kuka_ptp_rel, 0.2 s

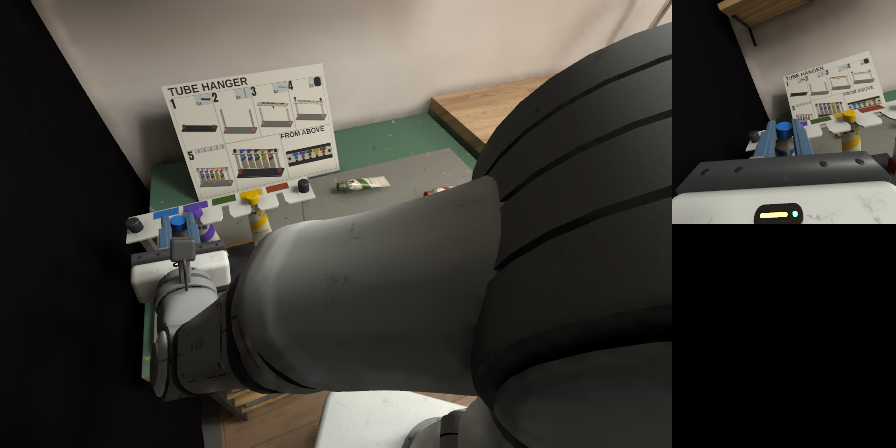R joints -89 8 136 -121 65 -19, 244 480 264, 79 61 -7, 59 -78 -21, 22. Torso joints 455. Base. Head 14 49. Camera -1 169 623, 64 16 -75, 24 -97 0

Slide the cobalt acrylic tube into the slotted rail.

PTP_REL {A1 -0.30, A2 4.57, A3 -0.79, A4 -3.97, A5 2.00, A6 -1.46}
GRIP(1.0)
